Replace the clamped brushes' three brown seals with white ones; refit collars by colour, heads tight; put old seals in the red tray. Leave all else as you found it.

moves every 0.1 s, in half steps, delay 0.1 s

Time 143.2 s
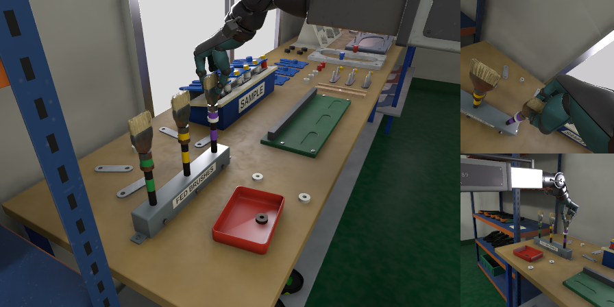C532 R495568426499600501418499557013t514532622i523559622m506561623r492529564l483531556e540519398

Rt500499499i500501500r500500499l501500500
Rm500501500
Rt501495500i500505501m500505500r500500501l500500501
Rt501493500i500510500m500508500r500501507l500499505
Rt501490500i500512500m500510500r499501506l500500509
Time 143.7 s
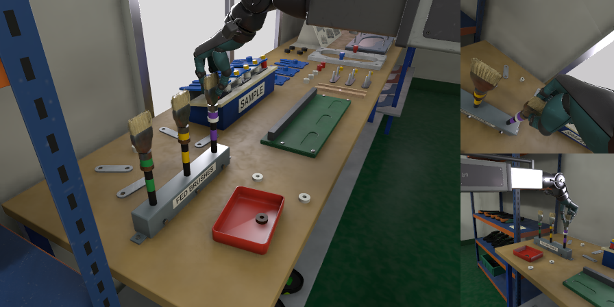C532 R495569426500600501418499557018t514530621i523562623m506564623r492529564l483531556e540519398

Rt501490501i500512500m500511500l500501510
R499502503t501489500i500511499m501511500r499501503l500500506
Rr500501503l500500505
Rt500496500r500501503l500500504
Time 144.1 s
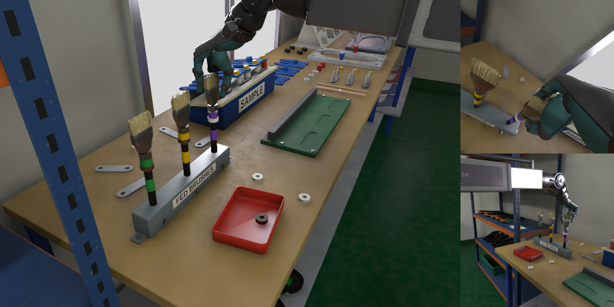C532 R495569426500600501418499557047t515517622i524578624m506579623r491530573l482531566e540520398

Rr500501504
R487496498r499501504
R467486490497500499500r499501504l501501502
R451484493497498499500r500501504
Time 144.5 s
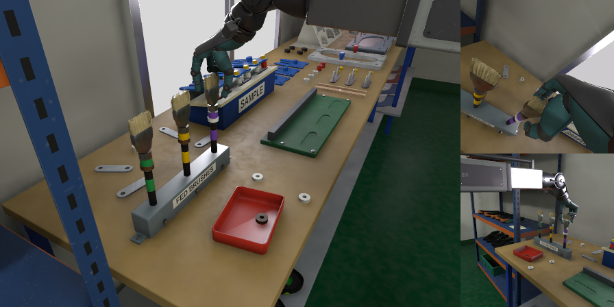C532 R494568426500600501418499557052t515514622i524581623m507581623r491531576l482531569e540519398

R445492503500496500500r500500502
R451500518500496500500r500500499l500501501
R458502532500494500500
R474500544500494500500
